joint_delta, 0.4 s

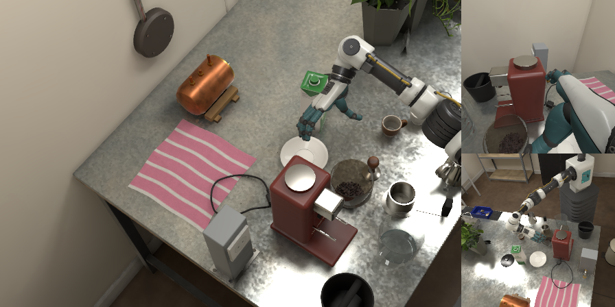R joints 33 80 46 119 -106 -35, 323 -615 265, -8 61 -79, 94 30 14, 96, tips 15 -36 106, 21 130 107, 4 130 108, -13 131 104, -31 125 83. Torso joints 420. Camera 570 232 1629, 3 -52 -85, -99 13 -11

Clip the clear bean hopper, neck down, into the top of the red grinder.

R285513591578517375500t500500500i500501500m500500500r500501500l500501500
